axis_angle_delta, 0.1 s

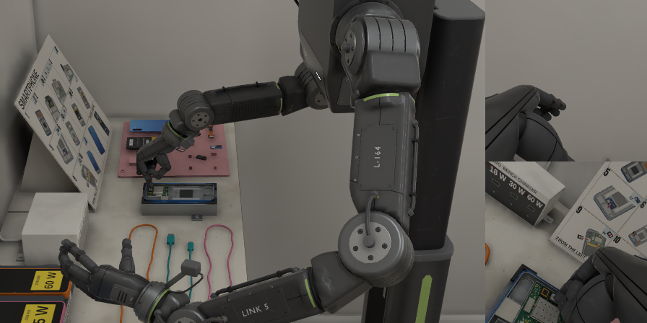R 412 -260 48, 1 8 -100, 98 -19 0, 0, tips 18 37 68, 15 39 104, 5 36 63, -8 34 56, -19 33 50. L 510 271 249, 30 -94 17, -91 -34 -23, 81, tips 13 10 103, 18 -89 104, 3 -89 105, -11 -90 102, -24 -88 86. Base. Camera 450 1328 971, -13 -87 -48, -99 14 3

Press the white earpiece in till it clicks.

right position: 0.0 0.0 0.2; rotation: -0.27 0.40 -0.88 0.3; thumb: 0.0 0.0 0.1; index: 0.0 0.1 0.0; middle: 0.0 0.0 0.0; ring: 0.0 0.0 0.0; little: 0.0 0.0 0.0
left position: 0.0 0.0 0.0; rotation: 0.90 0.44 -0.06 0.1
base: 0.0 0.0 0.0
